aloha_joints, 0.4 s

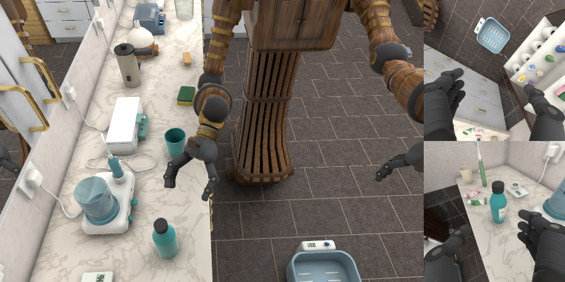R joints 23 15 99 -9 -68 115, 722 -409 1018, 77 -36 -52, -42 -91 1, 86, tips 0 -53 145, 23 51 146, 0 51 146, -23 51 146. L joints 71 -7 39 0 -103 -143, 775 152 1060, 12 -4 -99, 85 52 8, 110, tips 0 64 145, 23 -63 146, 0 -63 147, -23 -62 147. Torso joints 781. Camera 1139 -359 1699, -65 3 -76, 4 100 0
[1.233, -0.115, 0.683, -0.007, -1.790, -2.491, 0.87, 0.000, 0.064, 0.145, 0.023, -0.063, 0.146, 0.000, -0.063, 0.147, -0.023, -0.062, 0.147, 0.403, 0.262, 1.722, -0.159, -1.186, 1.999, 0.68, 0.000, -0.053, 0.145, 0.023, 0.051, 0.146, 0.000, 0.051, 0.146, -0.023, 0.051, 0.146, 0.781]

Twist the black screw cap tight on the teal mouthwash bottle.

[1.229, -0.113, 0.690, -0.006, -1.794, -2.492, 0.87, 0.000, 0.064, 0.145, 0.023, -0.063, 0.146, 0.000, -0.063, 0.147, -0.023, -0.062, 0.147, 0.404, 0.259, 1.721, -0.161, -1.184, 1.998, 0.68, 0.000, -0.053, 0.145, 0.023, 0.051, 0.146, 0.000, 0.051, 0.146, -0.023, 0.051, 0.146, 0.781]
